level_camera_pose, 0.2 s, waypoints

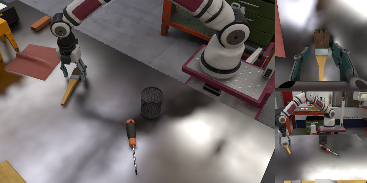R -270 740 752, 0 100 -1, 99 0 -16, 68. Camera 764, 0 75 66, 100 0 0
R433685438500600499599500484068

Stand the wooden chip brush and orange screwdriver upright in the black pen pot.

R432688438500600499599500483068
